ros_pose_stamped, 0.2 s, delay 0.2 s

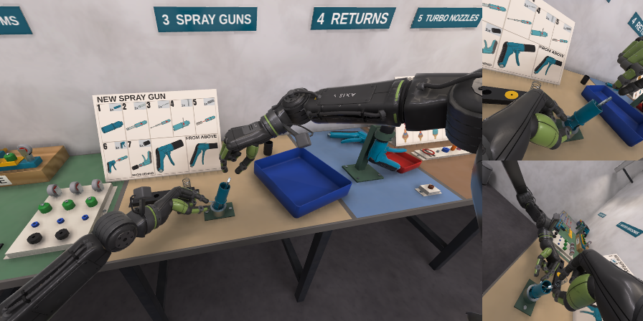R 537 -80 946, 10 29 -95, -1 96 29, 9, tips 15 30 125, 15 63 126, 7 43 74, -10 40 66, -22 39 60. L 532 3 836, 1 -89 -45, -100 0 -2, 3, tips 15 -34 124, 16 -60 126, 6 -44 74, -10 -40 66, -21 -39 59. Base. Head -11 36. Camera 109 -17 1282, 80 -16 -58, -20 -98 0
right_pose: {position: {x: 0.5374, y: -0.0797, z: 0.9457}, orientation: {x: 0.004, y: 0.988, z: 0.145, w: 0.050}}
right_gripper: {position: 0.0087}
right_thumb: {thumb_x: 0.0151, thumb_y: 0.0296, thumb_z: 0.1246}
right_index: {index_x: 0.0154, index_y: 0.0634, index_z: 0.1256}
right_middle: {middle_x: 0.0066, middle_y: 0.0433, middle_z: 0.0739}
right_ring: {ring_x: -0.0095, ring_y: 0.0403, ring_z: 0.0658}
right_little: {little_x: -0.0216, little_y: 0.0393, little_z: 0.0596}
left_pose: {position: {x: 0.5322, y: 0.0032, z: 0.8355}, orientation: {x: 0.601, y: -0.604, z: 0.376, w: 0.364}}
left_gripper: {position: 0.0034}
left_thumb: {thumb_x: 0.0153, thumb_y: -0.0337, thumb_z: 0.1239}
left_index: {index_x: 0.0155, index_y: -0.0605, index_z: 0.1261}
left_middle: {middle_x: 0.0060, middle_y: -0.0438, middle_z: 0.0741}
left_ring: {ring_x: -0.0103, ring_y: -0.0400, ring_z: 0.0661}
left_little: {little_x: -0.0213, little_y: -0.0387, little_z: 0.0595}
base: {forward: 0.0000, left: 0.0000, turn_left: 0.000}
head: {pan: -0.199, tilt: 0.620}

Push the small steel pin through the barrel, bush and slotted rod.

right_pose: {position: {x: 0.5379, y: -0.0738, z: 0.9392}, orientation: {x: 0.005, y: 0.988, z: 0.145, w: 0.049}}
right_gripper: {position: 0.0086}
right_thumb: {thumb_x: 0.0151, thumb_y: 0.0296, thumb_z: 0.1247}
right_index: {index_x: 0.0152, index_y: 0.0635, index_z: 0.1258}
right_middle: {middle_x: 0.0066, middle_y: 0.0432, middle_z: 0.0737}
right_ring: {ring_x: -0.0095, ring_y: 0.0404, ring_z: 0.0659}
right_little: {little_x: -0.0215, little_y: 0.0394, little_z: 0.0596}
left_pose: {position: {x: 0.5320, y: 0.0022, z: 0.8353}, orientation: {x: 0.601, y: -0.604, z: 0.376, w: 0.364}}
left_gripper: {position: 0.0040}
left_thumb: {thumb_x: 0.0152, thumb_y: -0.0336, thumb_z: 0.1239}
left_index: {index_x: 0.0155, index_y: -0.0605, index_z: 0.1251}
left_middle: {middle_x: 0.0060, middle_y: -0.0437, middle_z: 0.0741}
left_ring: {ring_x: -0.0104, ring_y: -0.0401, ring_z: 0.0663}
left_little: {little_x: -0.0206, little_y: -0.0389, little_z: 0.0588}
base: {forward: 0.0000, left: -0.0001, turn_left: 0.000}
